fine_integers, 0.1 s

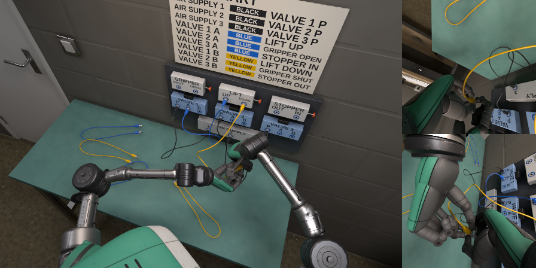R 572 -107 226, 7 -38 -92, 45 84 -31, 1, tips 19 35 106, 19 57 107, 7 45 63, -10 43 56, -22 42 50. L 551 -90 242, 86 -50 -7, 34 48 81, 12, tips 15 -33 124, 24 -61 125, 6 -60 125, -10 -40 66, -22 -39 60. Base. Camera 50 -138 1104, 56 20 -80, 34 -94 -1
57247,-10691,22603,6664,28573,-5337,119,1850,3479,10618,1860,5713,10693,656,4483,6279,-1011,4319,5569,-2206,4189,5042,55089,-8965,24224,11109,12275,3223,1224,1519,-3346,12443,2410,-6099,12520,626,-6040,12498,-1019,-3978,6590,-2151,-3870,5983,0,0,0

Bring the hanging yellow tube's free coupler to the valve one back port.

57242,-10690,22605,6663,28573,-5334,0,1896,4211,10299,2032,4853,10214,658,4490,6280,-1023,4342,5560,-2133,4104,5108,55086,-8965,24235,11106,12275,3220,482,1519,-3746,12443,2411,-5646,12520,627,-5590,12500,-1024,-3983,6582,-2127,-3864,5993,3,-1,0
